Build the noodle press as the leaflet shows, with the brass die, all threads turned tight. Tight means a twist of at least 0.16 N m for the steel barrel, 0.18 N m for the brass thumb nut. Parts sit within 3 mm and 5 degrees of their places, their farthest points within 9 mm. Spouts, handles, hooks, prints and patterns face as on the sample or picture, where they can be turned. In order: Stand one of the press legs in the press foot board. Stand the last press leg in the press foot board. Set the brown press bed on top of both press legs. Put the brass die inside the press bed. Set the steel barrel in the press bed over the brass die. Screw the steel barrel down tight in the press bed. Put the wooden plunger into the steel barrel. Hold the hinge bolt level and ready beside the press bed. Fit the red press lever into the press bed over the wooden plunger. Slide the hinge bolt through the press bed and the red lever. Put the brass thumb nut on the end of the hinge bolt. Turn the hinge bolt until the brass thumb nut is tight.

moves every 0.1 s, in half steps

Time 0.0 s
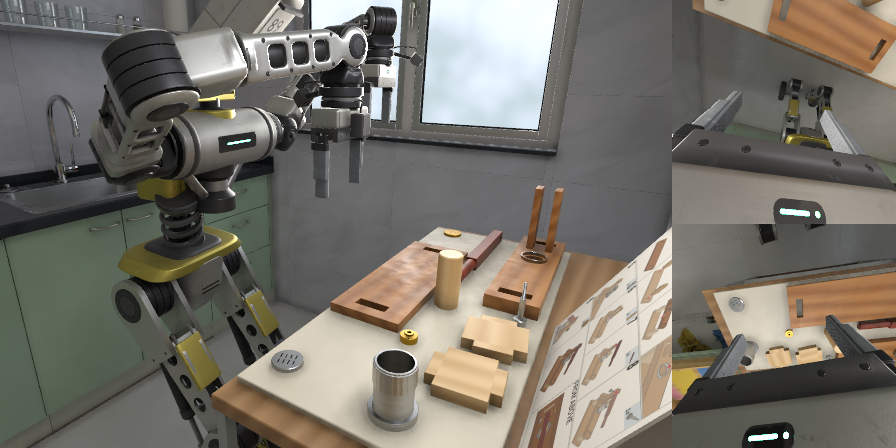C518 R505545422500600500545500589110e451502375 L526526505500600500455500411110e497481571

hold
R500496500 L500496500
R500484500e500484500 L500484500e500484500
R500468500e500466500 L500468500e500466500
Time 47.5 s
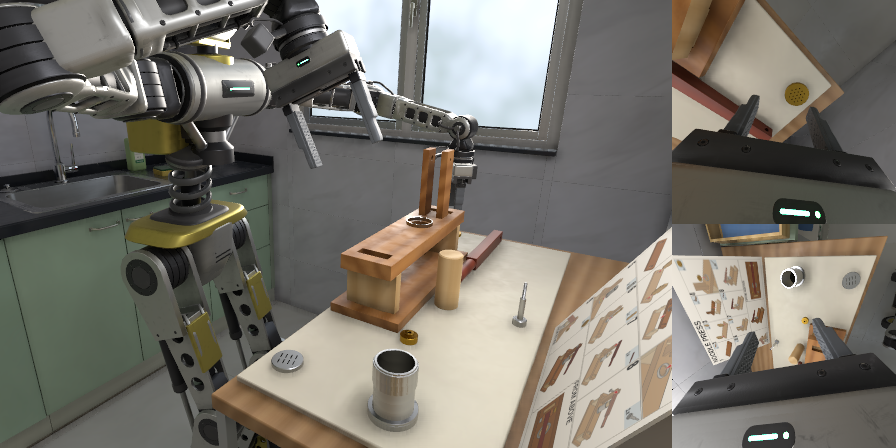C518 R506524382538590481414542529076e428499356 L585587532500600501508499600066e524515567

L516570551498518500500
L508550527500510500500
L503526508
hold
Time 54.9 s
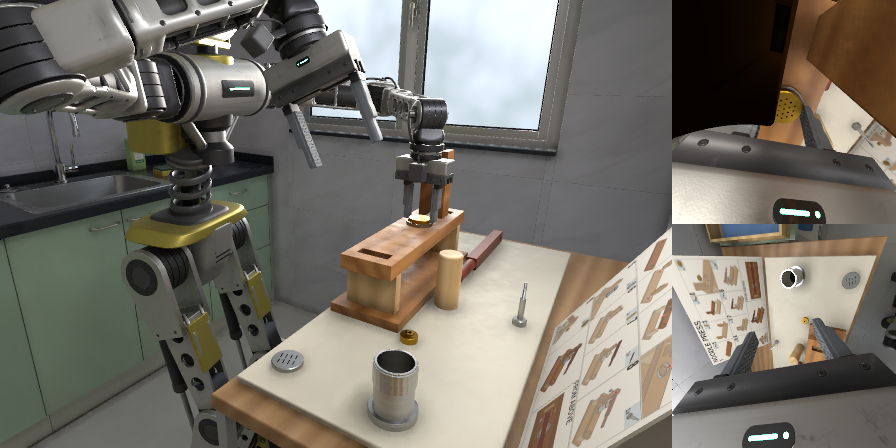C518 R506524382538590481414542529076e428499356 L548572468499600498583500445052e532513539

hold
hold
hold
hold
R502508496496490504496 L500490500
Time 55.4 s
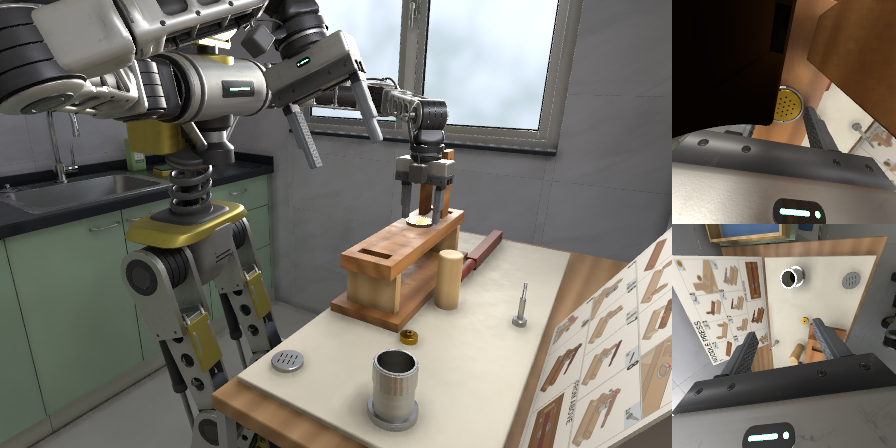C518 R506524382538591481414542528076e428499356 L548573468499600499583500445058e532513539

R504516494493476508500 L498476500e502480500
R509530489487458515500e504506500 L495456508500500498500
R513540483482440521500 L491436517498500494500
R515546483480430523500 L484420531499500490500
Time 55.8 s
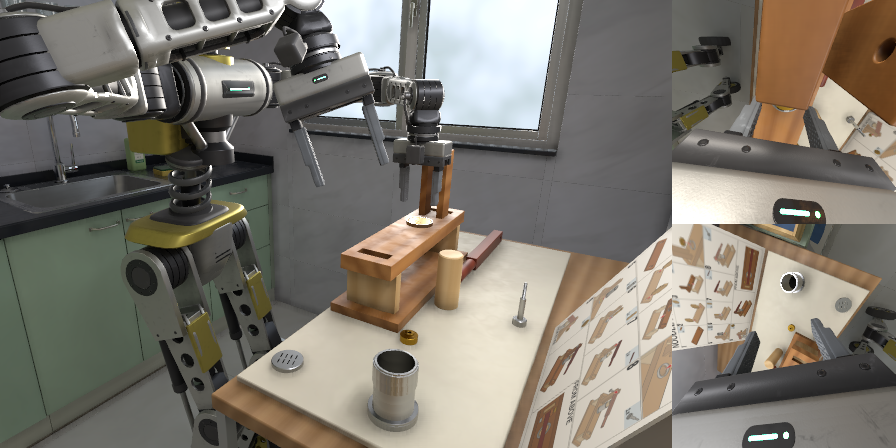C518 R509532379533593484406531491072e429500356 L547561471502600498583497444058e532507542

R515552481480426525500 L473414542499500486500
R516550479482424525500 L468408546497500484500
R515550481484422523500 L470408550497498484500
R515550481484420521500 L474412552497498482500
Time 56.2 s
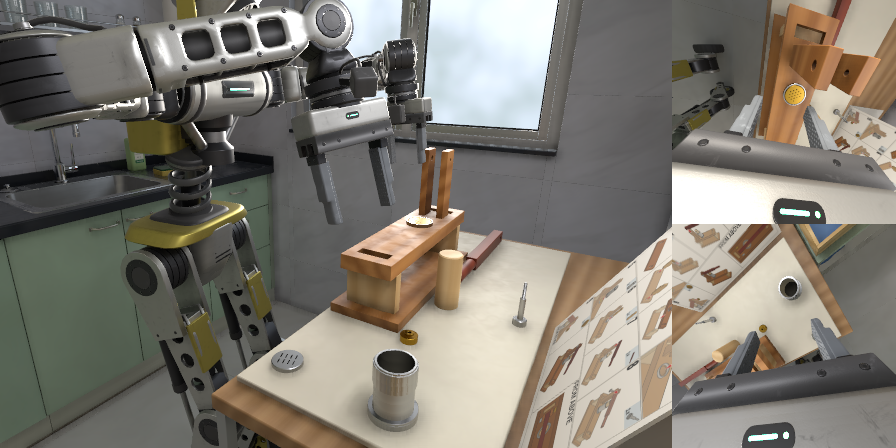C518 R512543375524596488423511437072e432504356 L541541481515599495582485445058e529497554

R515550481486420519500 L482420555497500482500
R515550481488420519500 L495432560497500484500
R515550481488420519500e520506504 L511444567497500484500
R515550481491420517500e522506504 L529460572497500482500
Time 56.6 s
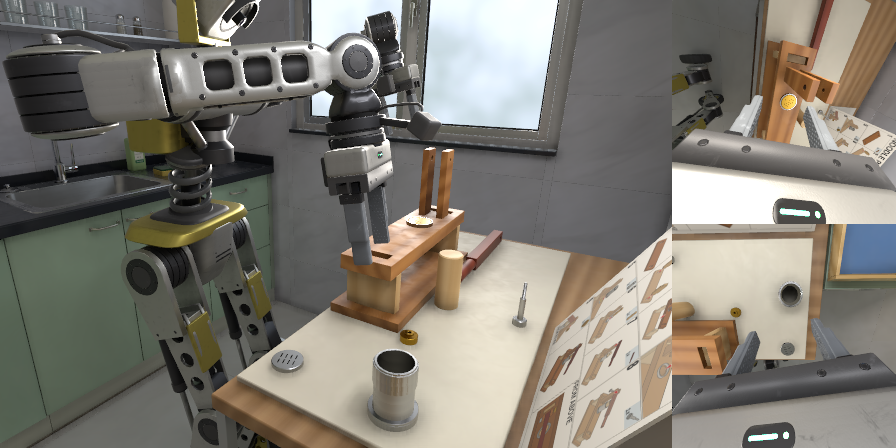C518 R516554371516598491473496404072e437506357 L541527495529596493579472446058e523492567

R515550481493420515500e524508506 L542474575497500482500
R516550479495418516500 L552484576499500484500
R518548479497418516500 L557492573499500484500
R515550481499418514500 L546500554499498488500
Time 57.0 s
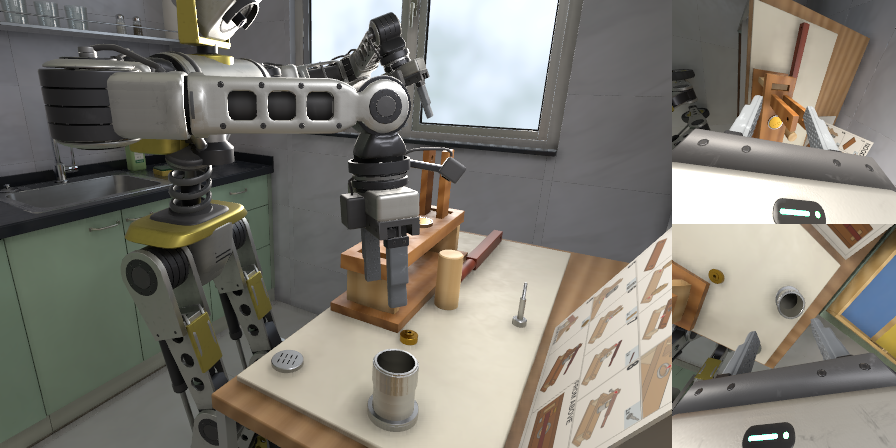C518 R519565366507600496533493406072e443509359 L552525511540591492575462447058e514495581

R515548481499418512500 L529500534499498492500
R516550479501418512500 L515498515500500496500
R515548481501424512500 L504500504
R511546487501448508500
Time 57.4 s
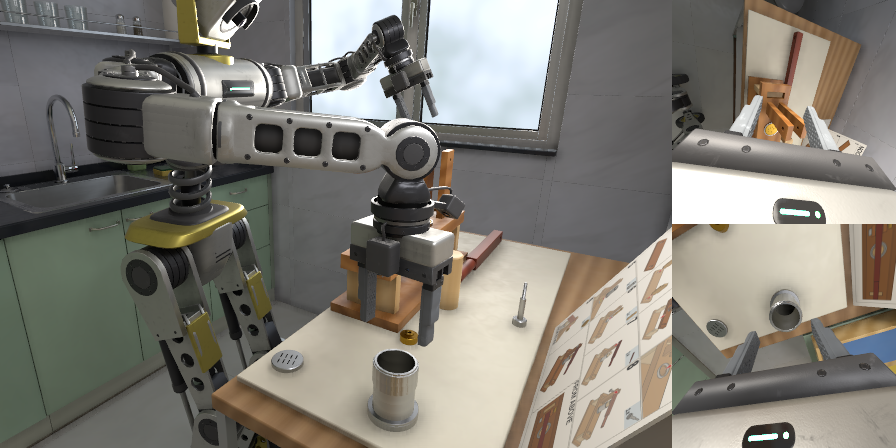C518 R522576362500600499579499439072e450513362 L555524514542590491574460447058e511497585

R504538494502472502500
R500522498500488500500
hold
R500500500500500500500
hold
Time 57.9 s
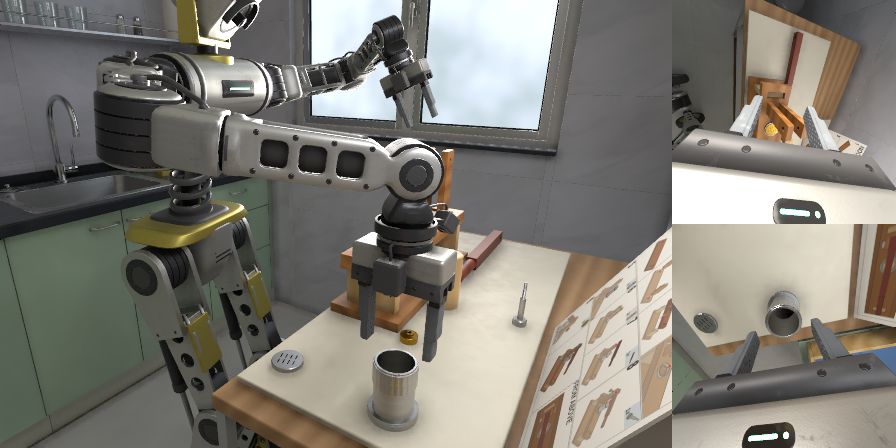C518 R523580362499600499584500446072e452515363 L555524514542590491575460447058e511497585

R500500500
R500506500
R502516502502500500500
R502526502
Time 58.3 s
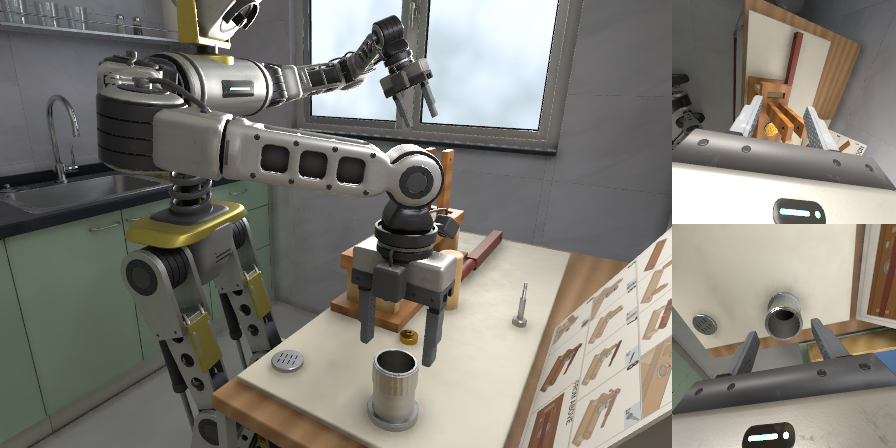C518 R523582362499600500584501446072e452515363 L555524514542590491575460447058e511497585

R502530500502500498500
R502528500
R500524500
R500514500
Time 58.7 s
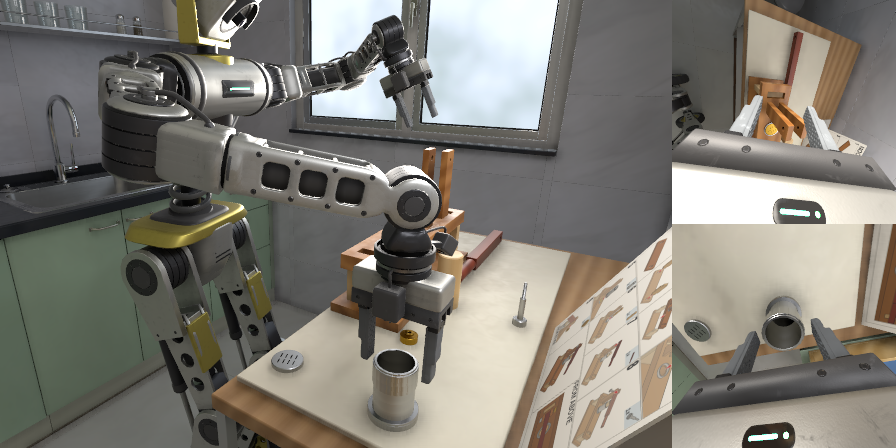C518 R523588362500600501584500446072e452518364 L555524514542590491574460447058e511497585

R500506500
hold
hold
R500500500500500500460
R500500500500500500460
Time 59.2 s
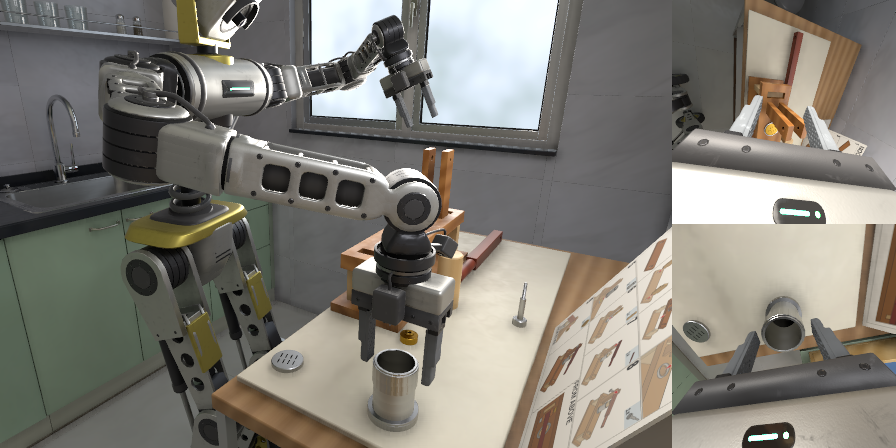C518 R523588362500600501584500446062e452518364 L555524514542590491574460447058e511497585

R500500500500500500460
R500500500500500500490
R500500500500500500490
R500500500500500500490
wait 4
R500490500
R498478500500498500500
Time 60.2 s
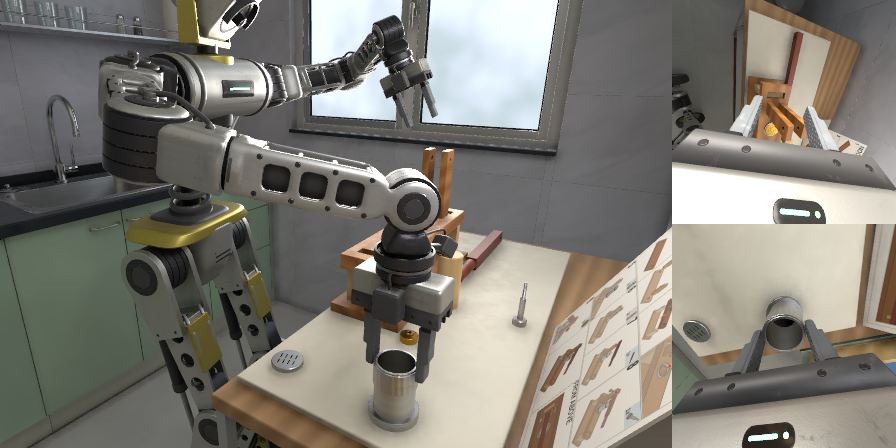C518 R523588362500600501584500446057e452518364 L555524514542590491575460447058e511497585

R494456504500488500500
R485440511500474500500
R475434516500454500500
R464436523500436500500
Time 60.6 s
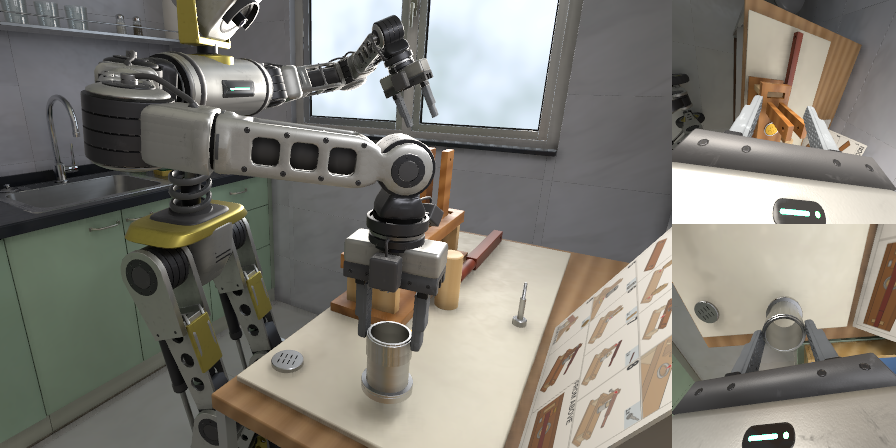C518 R520577364500600500593500464057e448514361 L555524514542590491575460447058e511497585

R456438525500426500500
R454440527500424500500
R454442527500422500500e457472485
R454440529500422500500
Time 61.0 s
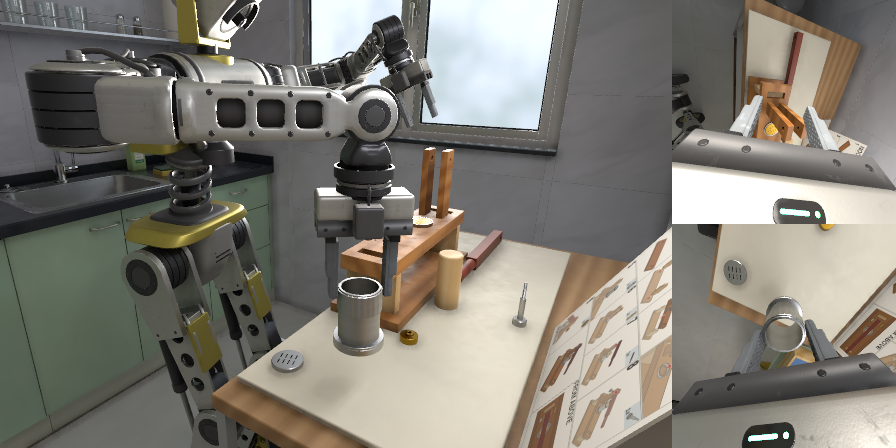C518 R510564369500600500598500520057e439508358 L555525514542590491575460447058e511497585

R454440529502422500500
R456440527502422500500
R456442527500422500500
R456440527500424500500
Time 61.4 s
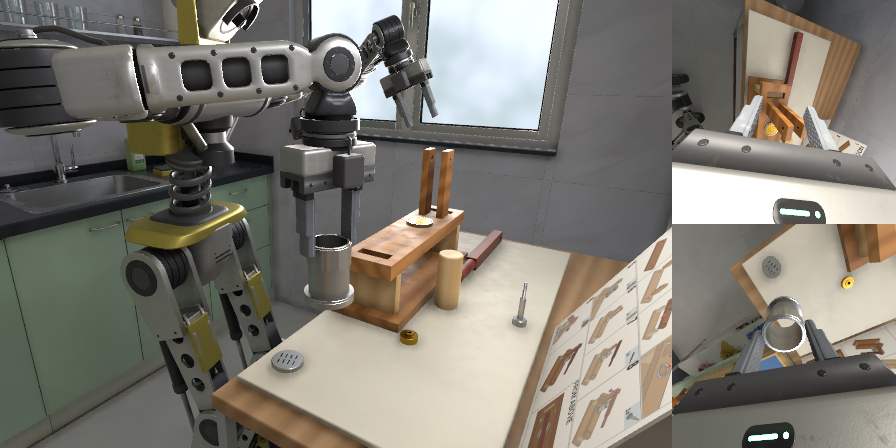C518 R500552375500600500570500572057e431505356 L555524514542590491575460447058e512497584

R456444525500426500500
R460448523500432500500
R471462518500450500500
R483476511500470500500
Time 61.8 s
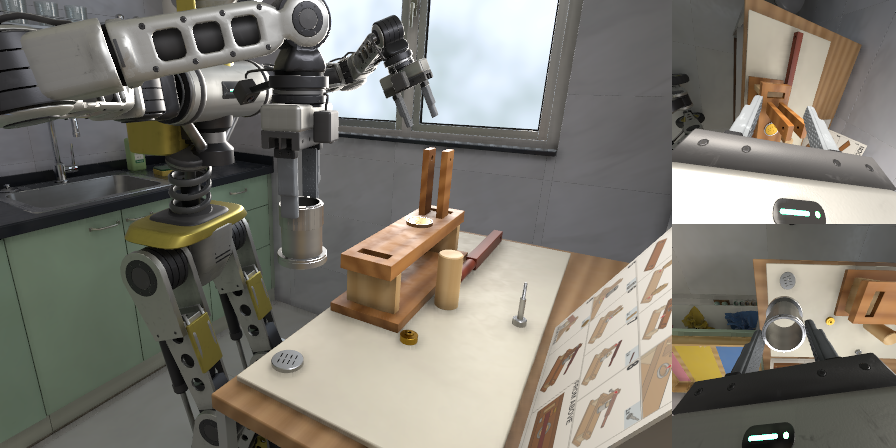C518 R491541380501600500528500596057e425503356 L555524514542590491574460447058e512497584

R494488506500486500500
R498494502
hold
R500498500500500500500
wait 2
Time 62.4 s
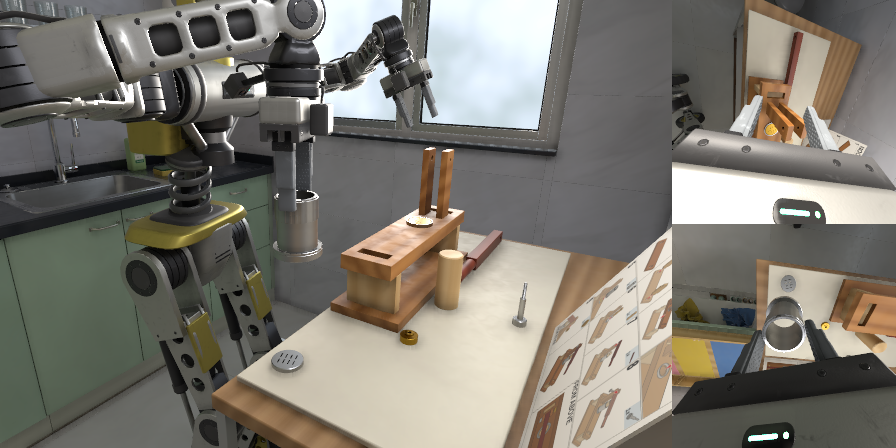C518 R490540381500600500522500598057e425503356 L555524514542590491575460447058e511497584

B500500505
B500500514
B500500525
R502496502 L500500502 B500500536
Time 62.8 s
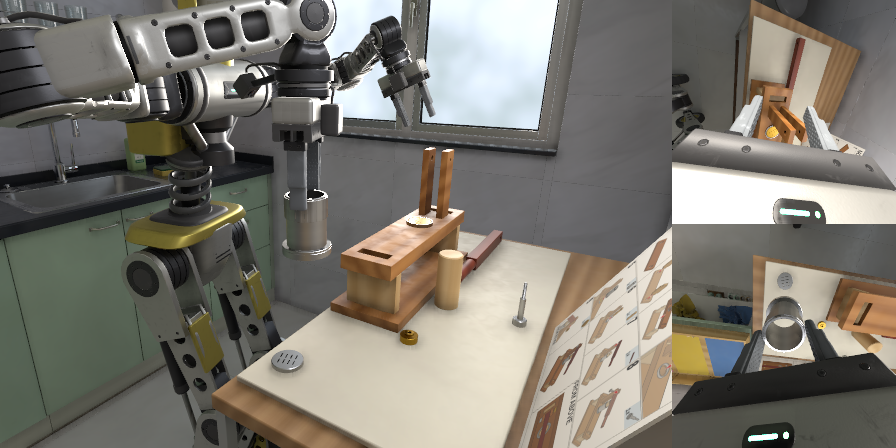C518 R495540383500600500518500598057e430503356 L553524519543590493577460450058e508497588

B500500545
L500500502 B500500553
R500498502 B500500560
L498500502 B500500567
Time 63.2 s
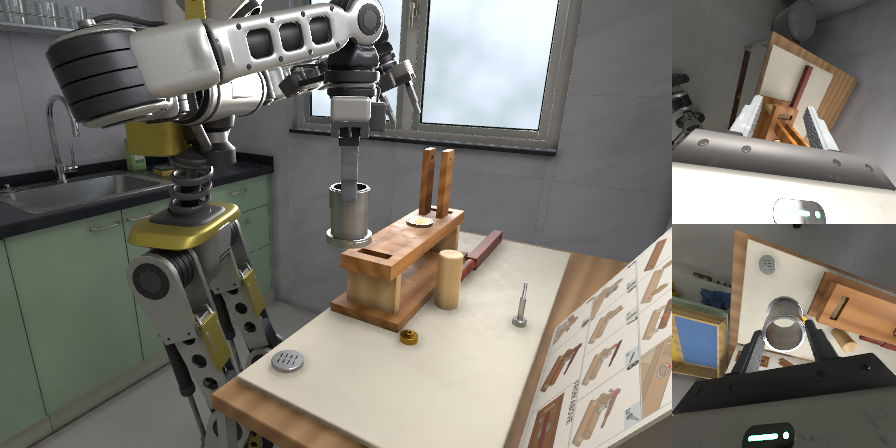C518 R510540396500600500502500600057e451502358 L547524538543590500583460462058e490497599

R500498502 B500500572
L500500502 B500500576
L500500502 B500500578
B500500579
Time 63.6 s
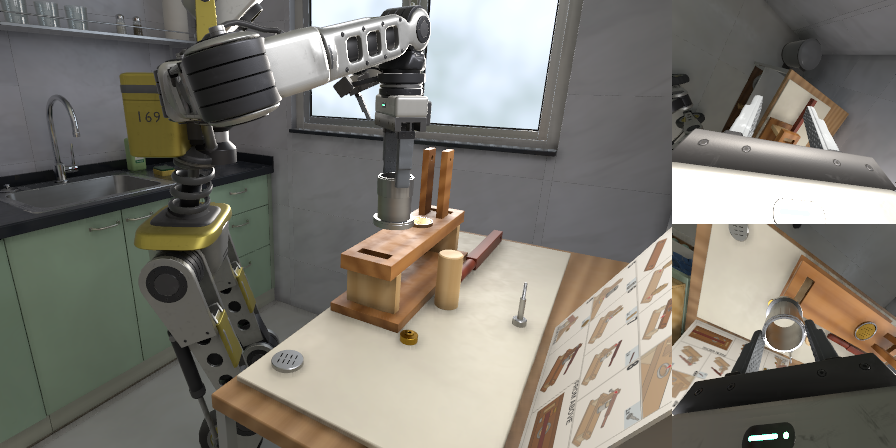C518 R529540417500600500479500598057e480502367 L532524565542590510590460482058e463497611

B500500578
R500496500 B500500577
B500500573
B500500569
